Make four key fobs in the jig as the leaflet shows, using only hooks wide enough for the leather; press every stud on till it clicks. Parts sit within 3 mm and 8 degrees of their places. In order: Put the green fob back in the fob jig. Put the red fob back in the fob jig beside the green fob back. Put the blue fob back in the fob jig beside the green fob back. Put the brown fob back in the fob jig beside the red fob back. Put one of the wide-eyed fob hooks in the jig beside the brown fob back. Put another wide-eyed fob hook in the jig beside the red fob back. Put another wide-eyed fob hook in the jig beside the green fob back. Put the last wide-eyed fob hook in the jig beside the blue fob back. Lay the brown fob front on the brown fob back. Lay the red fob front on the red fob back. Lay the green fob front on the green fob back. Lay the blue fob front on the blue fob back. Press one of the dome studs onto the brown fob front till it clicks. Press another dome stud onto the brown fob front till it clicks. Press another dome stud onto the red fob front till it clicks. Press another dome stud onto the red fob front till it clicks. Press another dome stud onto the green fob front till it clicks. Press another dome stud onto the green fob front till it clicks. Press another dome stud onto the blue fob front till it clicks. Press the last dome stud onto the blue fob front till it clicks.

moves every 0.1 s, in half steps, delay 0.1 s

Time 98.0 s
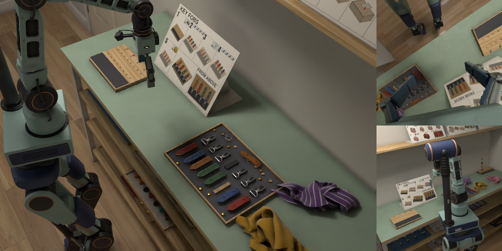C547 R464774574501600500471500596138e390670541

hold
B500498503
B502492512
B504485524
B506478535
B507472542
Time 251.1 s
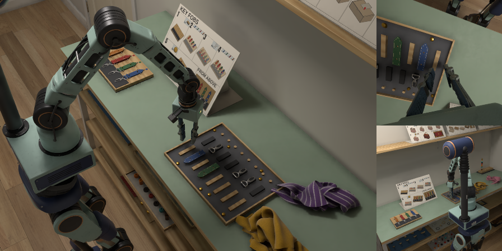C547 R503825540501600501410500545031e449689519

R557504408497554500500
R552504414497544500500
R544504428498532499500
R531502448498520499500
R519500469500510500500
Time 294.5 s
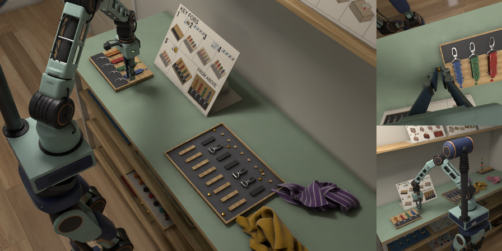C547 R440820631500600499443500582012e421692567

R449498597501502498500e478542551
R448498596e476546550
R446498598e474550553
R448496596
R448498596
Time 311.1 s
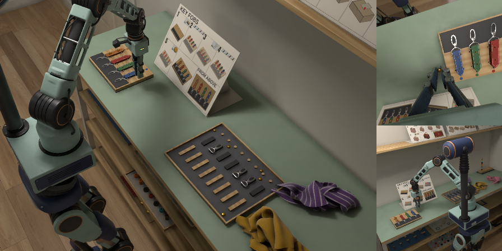C547 R448820635500600499444500583012e425696569

R454498598e479544552
R453498595e478548551
R453498595e477554553
R454500594e475562552
R459504585e476564547
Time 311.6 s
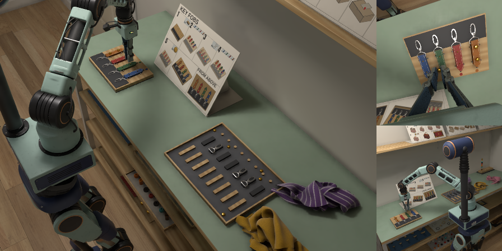C547 R436819662500600499444500583012e419709584

R466510570e481562541
R476514547e486546527
R487516526e493528515
R497510510e498512506
Re500500500
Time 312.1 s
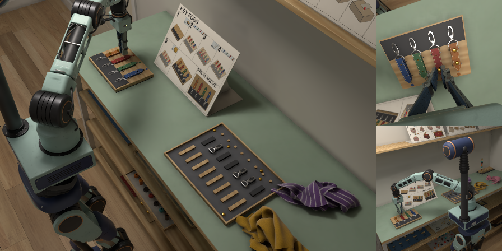C547 R429822675500600500444500583012e415724594

hold
hold
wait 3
R500506500
R500512500
R500518497
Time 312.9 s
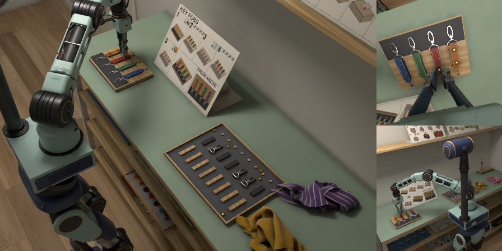C547 R429823675500600500444500583012e415724594

R500522497
R501522498
R500518500
R500512500
R500512500
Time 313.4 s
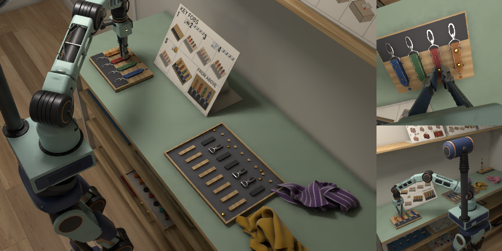C547 R429828675500600500444500583012e415726595

hold
R500510500498500499500
R500502500
R501496498
R501494498
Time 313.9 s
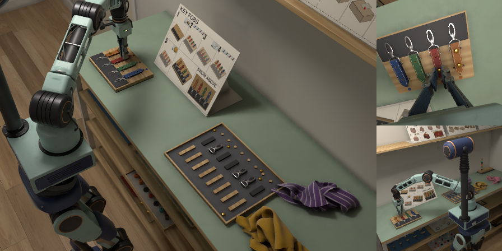C547 R429828675500600500444500583012e415727595

hold
hold
R500498500
hold
hold
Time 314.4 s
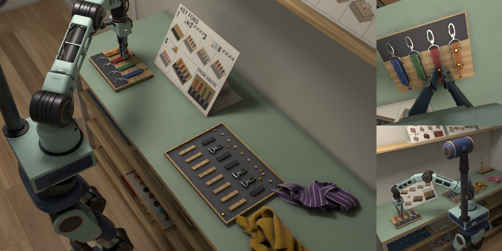C547 R429827675500600500444500583012e415726595

hold
R500498500
R500496500
hold
hold
hold
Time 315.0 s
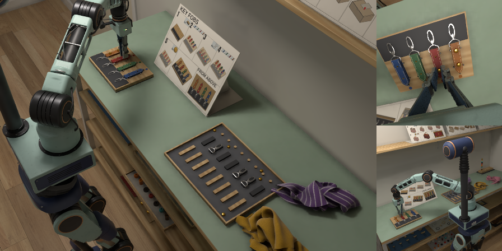C547 R430826675500600500444500583012e415726595

hold
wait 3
R500506500
R500510500
R500508500
R500502500500500500514
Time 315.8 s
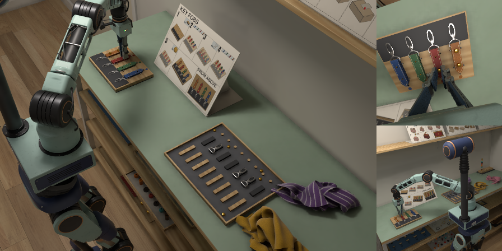C547 R429828675500600500444500583012e415726595

R500502500500500500509
hold
hold
hold
hold
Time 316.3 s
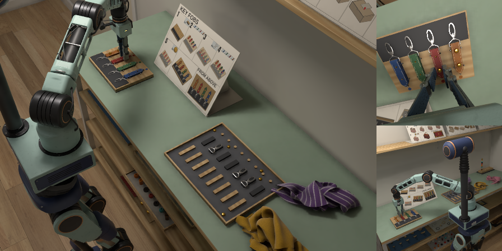C547 R430828675500600500444500583021e415726595

R498492499
R500478497
R508462486
R517456468
R530470442
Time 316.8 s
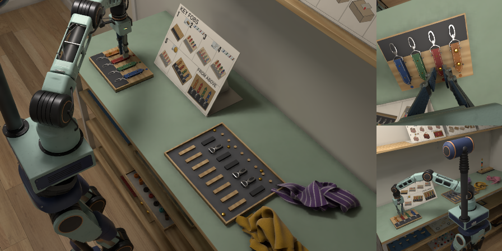C547 R430823674500600500444500583021e415723593

R541490418499498502500
R548500406
R550502404500498500500
R549502401
R549502401
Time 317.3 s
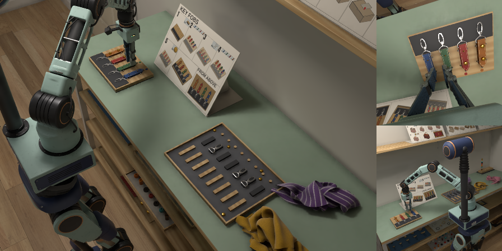C547 R441820652500600501443500582021e421705580

R549504401497498500500
R550504404497496500500
R550504404
R550504400499498502500
R550502400499498502500
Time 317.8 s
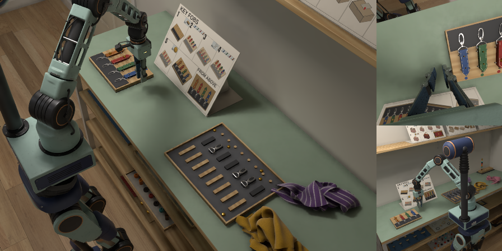C547 R454821626500600500441500581021e427694566

R549502401498498499500e525478446
R548504403498498499500e523480447
R551504403
R551504403499498502500
R549504401500496500500
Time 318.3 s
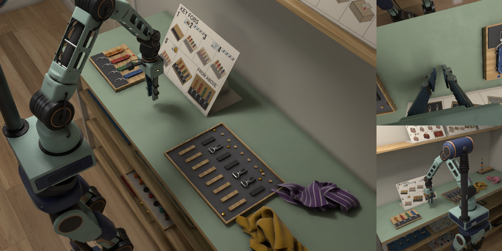C547 R467822598500600500440500580021e433687551

R548504403
R548502403498498499500
R550504404497498500500
R550504404
R549504401500498500500
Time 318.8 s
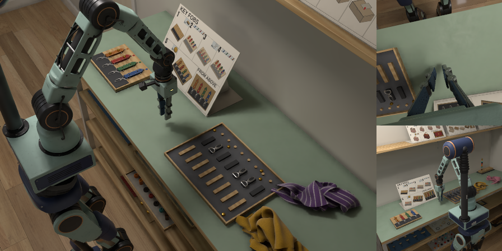C547 R481823572500600500438500578021e438685537

R549504401
R550504404498498499500
R551504403
R550504400498498499500
R549504401500498500500
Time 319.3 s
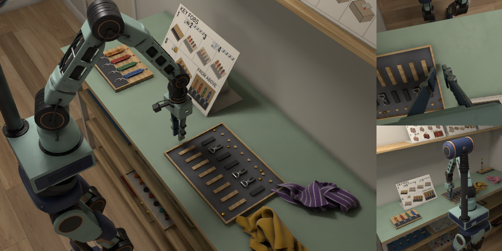C547 R494824545500600500436500577021e444685524

R551504403500498500500
R550504404498496499500
R549504401
R549504401
R551506403500498500500
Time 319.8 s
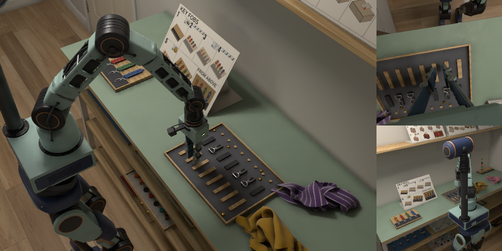C547 R507825517500600500434500575021e450689510

R551504403
R551504403498498499500
R549504401498498499500
R550506404498498499500
R550506404500498497500
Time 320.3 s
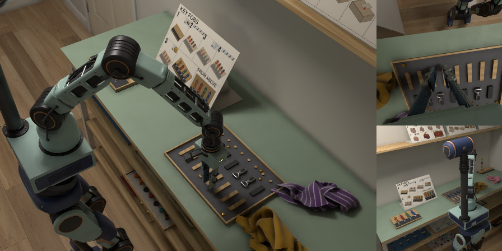C547 R520826490499600500433499574021e457697496

R545504410
R538502426498498499500
R528502448
R517502468
R507502485
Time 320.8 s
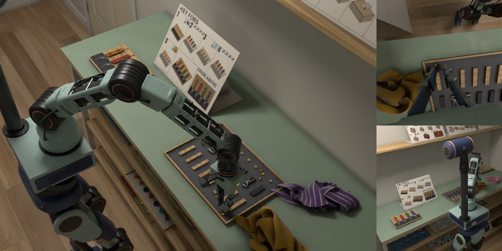C547 R531827469500600500432500573021e462707486

hold
R500500500500500500500
hold
hold
R500504500
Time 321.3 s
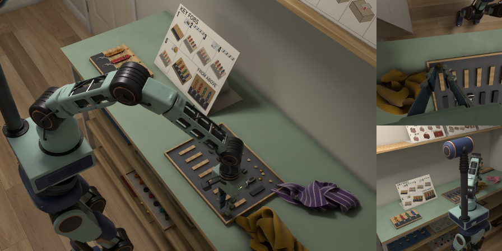C547 R532828467500600500432500573021e462708485

R498508499
R497514498
R498518499
R500520500
R500520500
